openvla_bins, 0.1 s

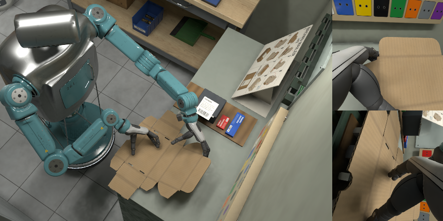R -95 170 1426, 23 91 34, 94 -30 18, 96, tips 14 -9 124, 18 102 125, 4 103 125. L 93 178 1364, -44 84 32, -89 -46 0, 96, tips 15 28 114, 20 -122 114, 4 -121 116. Base. Camera 2209, 8 -47 -88

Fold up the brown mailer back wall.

128 128 129 129 123 132 255 128 126 128 127 130 128 128 129 128 122 114 119 127 133 137 255 128 128 128 128 128 128 128 128 128 128 128 128
